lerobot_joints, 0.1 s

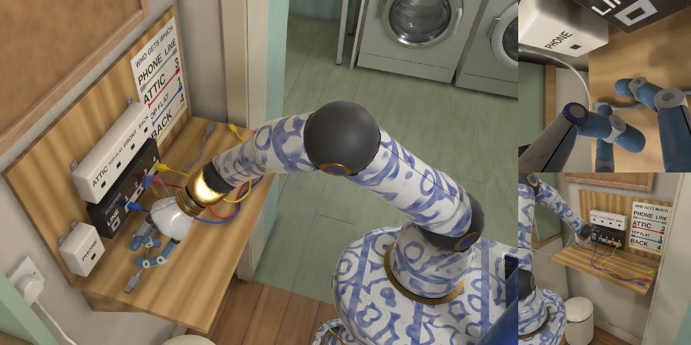R joints -38 40 -40 115 117 50 51, 625 172 51, 59 53 -60, -44 -41 -80, 31, tips 0 29 102, 18 10 146, -18 11 146. Torso joints 512. Base. Camera 224 568 827, 22 -65 -73, -95 -33 0
{"j1.pos": -37.6, "j2.pos": 39.7, "j3.pos": -40.1, "j4.pos": 114.7, "j5.pos": 116.5, "j6.pos": 50.1, "j7.pos": 50.9, "grip.pos": 22, "thumb_x.pos": 0.0, "thumb_y.pos": 28.8, "thumb_z.pos": 102.4, "index_x.pos": 17.8, "index_y.pos": 10.3, "index_z.pos": 146.5, "middle_x.pos": -18.2, "middle_y.pos": 10.7, "middle_z.pos": 146.2, "t1.pos": 511.8, "forward.pos": 0.0, "left.pos": 0.0, "turn_left.pos": 0.0}

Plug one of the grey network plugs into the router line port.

{"j1.pos": -32.4, "j2.pos": 43.0, "j3.pos": -38.8, "j4.pos": 108.9, "j5.pos": 107.6, "j6.pos": 59.7, "j7.pos": 49.7, "grip.pos": 22, "thumb_x.pos": 0.0, "thumb_y.pos": 28.2, "thumb_z.pos": 101.8, "index_x.pos": 17.9, "index_y.pos": 10.4, "index_z.pos": 146.6, "middle_x.pos": -18.4, "middle_y.pos": 10.8, "middle_z.pos": 146.3, "t1.pos": 510.8, "forward.pos": 0.1, "left.pos": 0.0, "turn_left.pos": 0.0}
